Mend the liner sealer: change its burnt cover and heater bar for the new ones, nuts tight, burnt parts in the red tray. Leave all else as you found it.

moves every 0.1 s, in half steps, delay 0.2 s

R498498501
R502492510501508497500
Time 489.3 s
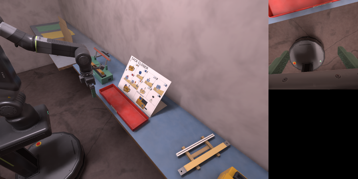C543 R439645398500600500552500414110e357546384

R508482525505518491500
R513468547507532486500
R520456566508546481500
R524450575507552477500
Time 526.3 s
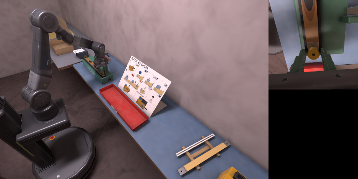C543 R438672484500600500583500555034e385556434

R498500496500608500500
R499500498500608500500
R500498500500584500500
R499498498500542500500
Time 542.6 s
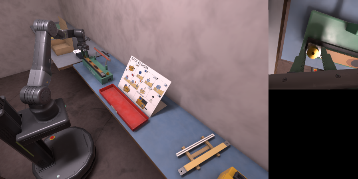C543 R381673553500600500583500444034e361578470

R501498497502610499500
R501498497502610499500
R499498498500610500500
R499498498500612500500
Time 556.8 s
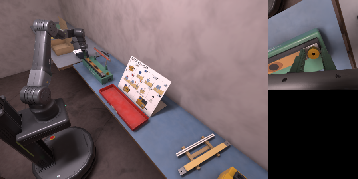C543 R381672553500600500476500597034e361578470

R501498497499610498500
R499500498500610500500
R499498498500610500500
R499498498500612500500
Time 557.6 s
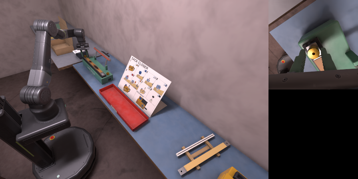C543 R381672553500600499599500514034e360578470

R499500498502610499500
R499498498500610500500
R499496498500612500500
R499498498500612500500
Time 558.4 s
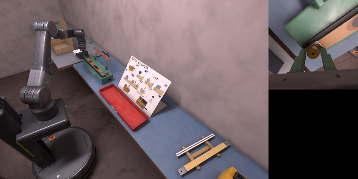C543 R381672553500600500504500400034e361578470

R499498498500610500500
R500498500500612500500
R499500498500612500500
R500498496502586499500
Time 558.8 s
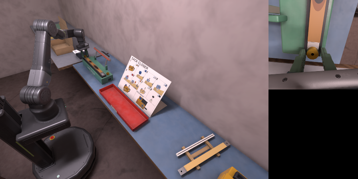C543 R381672553500600500429500430034e360578470

R500498496502540499500
R499498498500510500500
hold
R499498498500500500466
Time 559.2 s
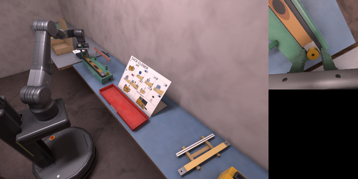C543 R381673553500600500402500483034e360577470

hold
hold
hold
hold
hold
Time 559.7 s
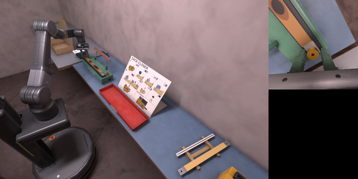C543 R381673553500600500401500483034e360578470

R499498498500474500500
R499498498500430500500
R498498496500400500500
R498498496500390500500
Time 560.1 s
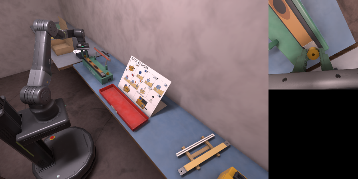C543 R381673553500600500403500476026e360578470

R498496496500390500500
R498496496500390500500
R498496496500388500500
R498496496500388500500
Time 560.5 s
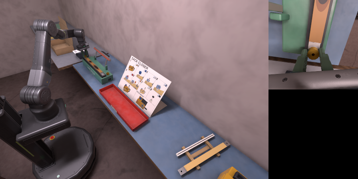C543 R382673553500600500449500414026e360578470

R498496496500390500500
R497496495498390501500
R497496495498390501500
R497496495500388500500
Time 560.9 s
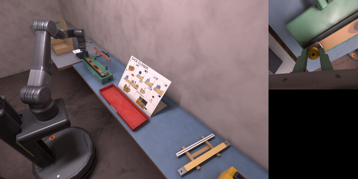C543 R382673554500600500529500404026e361578470

R497496495500388500500
R497496495498390501500
R497496495498390501500
R497494495500390500500
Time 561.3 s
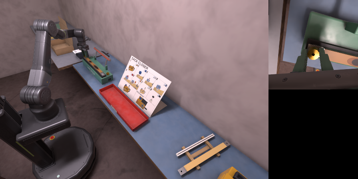C543 R382673554500600501591500458026e361577470

R499494494500388500500
R499494494499388498500
R499494494499390498500
R499494494500390500500
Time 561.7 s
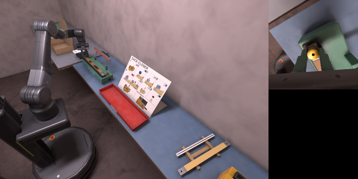C543 R381673554500600500592500539026e361578470

R499494494500390500500
R500494496499390498500
R500494496499388498500
R500494496500388500500
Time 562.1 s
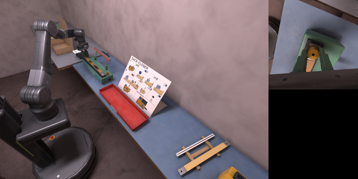C543 R381672554500600500533500594026e361578470

R500494496500390500500
R500494496500390500500
R500494496500390500500
R500494496500388500500
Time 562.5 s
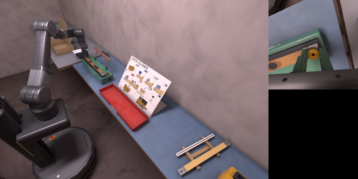C543 R381672553500600500452500588026e360578470

R501492497500414500500
R499494498500458500500
hold
hold
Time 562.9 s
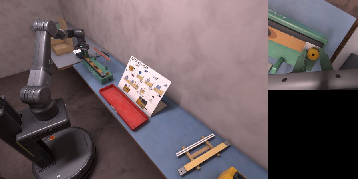C543 R381672553500600500405500530026e360578470

R499494498500500500510
R499494498500500500508
hold
hold
R500494496
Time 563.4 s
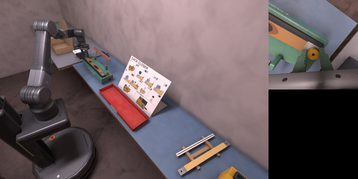C543 R381672553500600500403500525026e360578470

hold
R500500496500508500500
R499500498500546500500
R499498498500586500500
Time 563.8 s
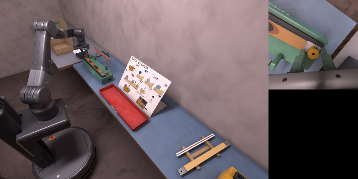C543 R381672553500600500403500526034e360577470

R498498496500604500500
R498500496500608500500
R499500498500608500500
R501498497500608500500
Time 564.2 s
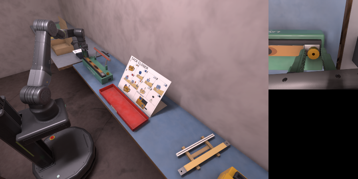C543 R381672553500600500437500578034e360578470

R501498497499610498500
R499498498499610498500
R497500499500608500500
R498500496502608499500
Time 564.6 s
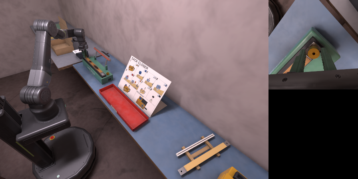C543 R381672553500600499515501599034e361578470

R500498496500608500500
R499498498500608500500
R499498498500608500500
R499498498500600500500
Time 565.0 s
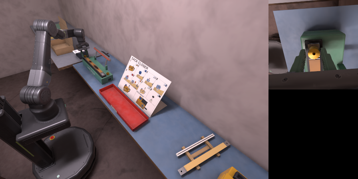C543 R381672553500600500582500557034e360578470

R501498497500562500500
R501500497500522500500
hold
R498498496500500500466
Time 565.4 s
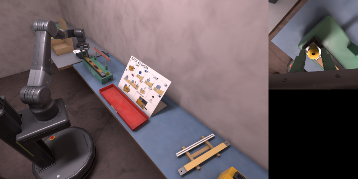C543 R381672553500600499600500502034e361578470

hold
hold
hold
hold
hold
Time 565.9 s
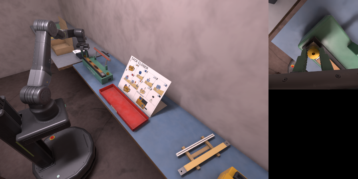C543 R381672553500600499600500502024e361578470

R499498498502492499500
R499496498500454500500
R499496498500412500500
R499496498500392500500
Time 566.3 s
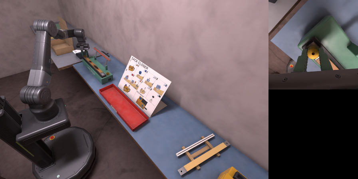C543 R381672553500600500600500509024e361578470

R497496499501390502500
R496494497501390502500
R496494497500388500500
R496494497500388500500
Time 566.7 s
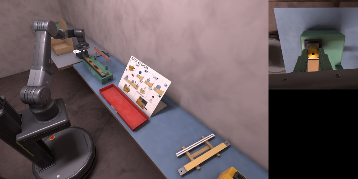C543 R382672553500600499564500576024e361578470

R496494497501388502500
R496492497500388500500
R496492495500396500500
R496492495501434502500
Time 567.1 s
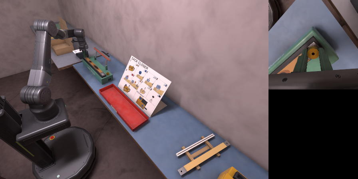C543 R382672554501600500486500599024e360578470

hold
R497498495498496501500
hold
hold
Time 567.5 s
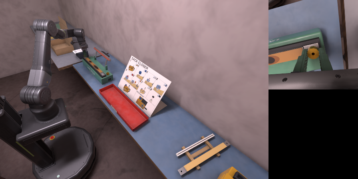C543 R382672554500600500449500586024e360577470

R499484498500504500500
R504472505500514500500
R523480525500544500500
R538500544500570500500
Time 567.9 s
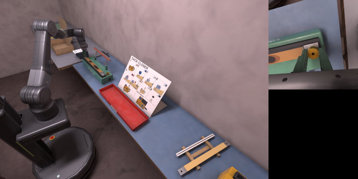C543 R382670554501600500451500587024e360577470

R538528542500566500500
R527544529500546500500
R512542512500524500500
R503530501
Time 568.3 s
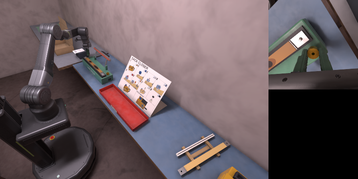C543 R389673562500600499492501600024e364585476

R499514498
R499504498503500501500
hold
R500498496500500500500
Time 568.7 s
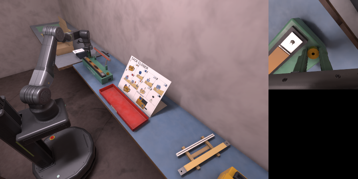C543 R390678563500600499499501600024e365589479

R499500498499500498511
R499500498
hold
hold
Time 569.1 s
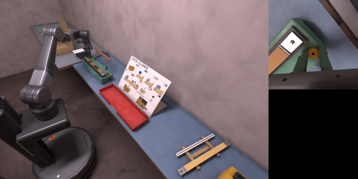C543 R390678563501600500499500600024e365589479

hold
hold
R500492496501500502513
R500472496
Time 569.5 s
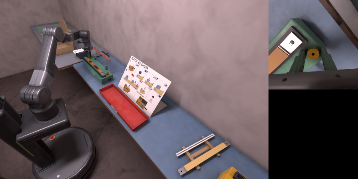C543 R390679563501600500499501600035e365589479

R501450488500504500500
R511436468500516500500
R524440444500532500500
R538456420500546500500
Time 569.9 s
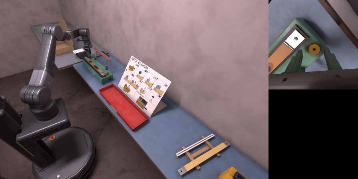C543 R390672562500600500502500600048e365587477

R541478405500552500500
R543496400500556500500
R543504400498556501500
R543512400497556499500
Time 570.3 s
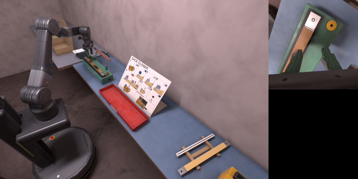C543 R398665544500600500536500593048e368573465

R543520404499554498500
R534532422500544500500
R524542444500530500500
R512542470500516500500
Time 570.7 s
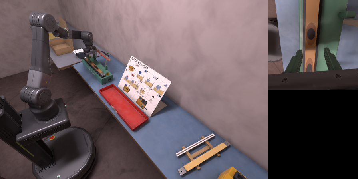C543 R408668523500600500570500571048e372563453

R502534490
R499518498
hold
hold
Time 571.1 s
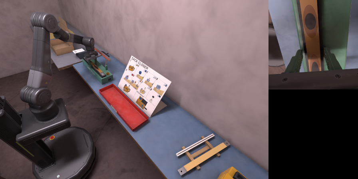C543 R410677518500600500578500563048e374563452

R499498498500500500460
R499498498500500500460
R499498498500500500460
R498498496500500500460
R498494496500500500490
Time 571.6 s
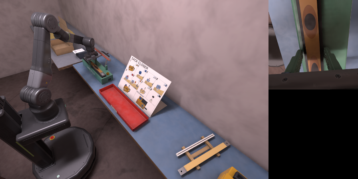C543 R410677518500600500578500563043e374564452

R498478496500500500490
R499460494500500500472
R506444488
R515444475
